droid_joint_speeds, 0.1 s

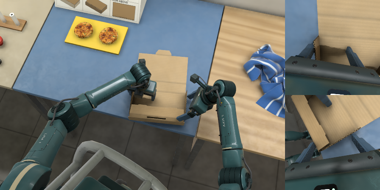R joints 46 17 -32 64 -113 94 -53, 533 -113 55, -12 53 -84, 96 -16 -24, 108. L joints 58 9 -65 59 -128 87 43, 555 72 15, 4 1 -100, 0 -100 -1, 85. Torso joints 481. Base. Camera 67 -105 1184, 38 14 -91, 28 -96 -3

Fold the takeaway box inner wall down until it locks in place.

[-0.14, 0.09, -0.04, 0.31, -0.15, -0.21, 0.00, 0.02, 0.00, 0.00, 0.00, 0.00, 0.00, 0.00, 0.00, 0.24, 0.000, 0.000, 0.000, 0.00]
